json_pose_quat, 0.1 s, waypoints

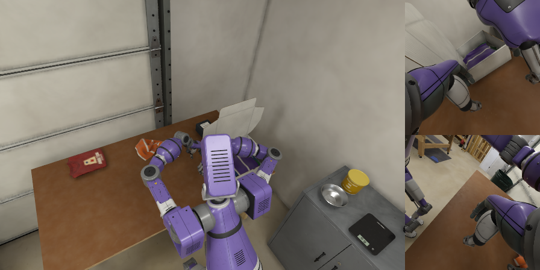R 374 -141 208, 1 0 -100, -1 100 0, 50, tips 15 14 125, 21 79 126, 4 79 126, -13 80 122. L 518 -145 208, 0 0 -100, 0 100 0, 50, tips 14 -14 124, 21 -79 126, 4 -79 125, -13 -80 122. Base. Camera -324 409 1390, 59 -41 -70, -50 -86 8
{"right": {"position": [0.374, -0.141, 0.208], "rotation": [0.005, -0.003, 1.000, 0.001], "gripper": 0.050, "thumb": [0.015, 0.014, 0.125], "index": [0.021, 0.079, 0.126], "middle": [0.004, 0.079, 0.126], "ring": [-0.013, 0.080, 0.122]}, "left": {"position": [0.518, -0.145, 0.208], "rotation": [0.002, 0.000, -1.000, 0.000], "gripper": 0.050, "thumb": [0.014, -0.014, 0.124], "index": [0.021, -0.079, 0.126], "middle": [0.004, -0.079, 0.125], "ring": [-0.013, -0.080, 0.122]}, "base": [0.000, 0.000, 0.000]}

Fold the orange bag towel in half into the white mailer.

{"right": {"position": [0.375, -0.140, 0.207], "rotation": [0.002, -0.001, 1.000, -0.002]}, "left": {"position": [0.518, -0.145, 0.207], "rotation": [0.003, -0.002, -1.000, 0.000], "gripper": 0.051, "thumb": [0.015, -0.014, 0.124]}, "base": [0.039, 0.040, 0.001]}
